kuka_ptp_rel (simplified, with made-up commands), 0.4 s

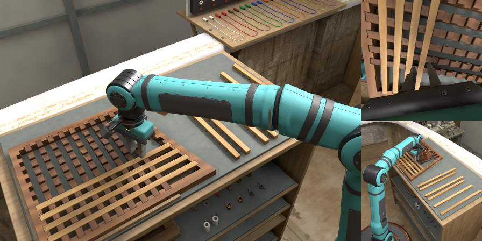R joints -47 7 92 0 80 98, 522 491 73, 0 0 -100, 78 63 0, 28. Camera -142 564 788, 70 -22 -67, -32 -95 -2

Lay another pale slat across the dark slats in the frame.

PTP_REL {A1 5.61, A2 -1.91, A3 2.30, A4 0.25, A5 -0.43, A6 -21.77}
